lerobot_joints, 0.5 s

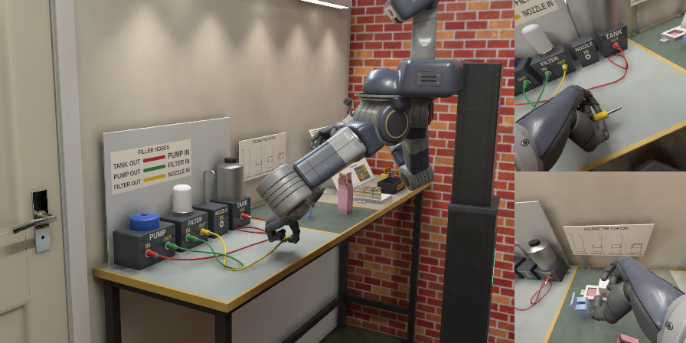R joints 82 44 -37 94 73 -92 13, 444 -418 229, 19 62 -76, 96 -29 0, 19, tips 17 23 106, 17 71 108, 6 43 74, -10 40 66, -21 39 60. L joints 52 61 -124 116 11 -52 94, 383 41 28, -4 -34 -94, -99 13 0, 3, tips 18 -33 106, 19 -58 107, 6 -43 71, -10 -40 64, -21 -39 57. Torso joints 629. Base. Camera -215 1529 534, 41 -89 -18, -91 -42 1
{"right_j1.pos": 82.1, "right_j2.pos": 43.9, "right_j3.pos": -36.7, "right_j4.pos": 94.4, "right_j5.pos": 73.4, "right_j6.pos": -91.7, "right_j7.pos": 12.8, "right_grip.pos": 19, "right_thumb_x.pos": 16.9, "right_thumb_y.pos": 23.4, "right_thumb_z.pos": 106.2, "right_index_x.pos": 17.1, "right_index_y.pos": 70.6, "right_index_z.pos": 107.7, "right_middle_x.pos": 6.4, "right_middle_y.pos": 43.4, "right_middle_z.pos": 74.3, "right_ring_x.pos": -9.8, "right_ring_y.pos": 40.3, "right_ring_z.pos": 66.1, "right_little_x.pos": -21.5, "right_little_y.pos": 38.6, "right_little_z.pos": 59.8, "left_j1.pos": 52.3, "left_j2.pos": 60.9, "left_j3.pos": -124.0, "left_j4.pos": 115.8, "left_j5.pos": 10.7, "left_j6.pos": -51.6, "left_j7.pos": 94.5, "left_grip.pos": 3, "left_thumb_x.pos": 17.9, "left_thumb_y.pos": -32.6, "left_thumb_z.pos": 105.9, "left_index_x.pos": 18.9, "left_index_y.pos": -58.1, "left_index_z.pos": 107.5, "left_middle_x.pos": 6.5, "left_middle_y.pos": -43.5, "left_middle_z.pos": 71.3, "left_ring_x.pos": -9.7, "left_ring_y.pos": -40.1, "left_ring_z.pos": 63.8, "left_little_x.pos": -21.1, "left_little_y.pos": -39.4, "left_little_z.pos": 57.5, "t1.pos": 629.0, "forward.pos": 0.0, "left.pos": 0.0, "turn_left.pos": 0.0}

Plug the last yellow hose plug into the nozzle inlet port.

{"right_j1.pos": 82.1, "right_j2.pos": 43.9, "right_j3.pos": -36.6, "right_j4.pos": 94.4, "right_j5.pos": 73.4, "right_j6.pos": -91.7, "right_j7.pos": 12.8, "right_grip.pos": 20, "right_thumb_x.pos": 17.0, "right_thumb_y.pos": 23.3, "right_thumb_z.pos": 106.7, "right_index_x.pos": 16.9, "right_index_y.pos": 70.9, "right_index_z.pos": 107.8, "right_middle_x.pos": 6.5, "right_middle_y.pos": 43.4, "right_middle_z.pos": 74.4, "right_ring_x.pos": -9.8, "right_ring_y.pos": 41.0, "right_ring_z.pos": 66.0, "right_little_x.pos": -21.3, "right_little_y.pos": 38.6, "right_little_z.pos": 59.8, "left_j1.pos": 51.9, "left_j2.pos": 61.6, "left_j3.pos": -123.8, "left_j4.pos": 116.1, "left_j5.pos": 11.2, "left_j6.pos": -51.8, "left_j7.pos": 94.8, "left_grip.pos": 0, "left_thumb_x.pos": 18.3, "left_thumb_y.pos": -36.0, "left_thumb_z.pos": 104.5, "left_index_x.pos": 19.4, "left_index_y.pos": -54.5, "left_index_z.pos": 105.5, "left_middle_x.pos": 6.5, "left_middle_y.pos": -43.5, "left_middle_z.pos": 66.2, "left_ring_x.pos": -9.7, "left_ring_y.pos": -40.1, "left_ring_z.pos": 58.9, "left_little_x.pos": -21.1, "left_little_y.pos": -40.5, "left_little_z.pos": 53.7, "t1.pos": 628.8, "forward.pos": -0.1, "left.pos": 0.0, "turn_left.pos": 0.0}
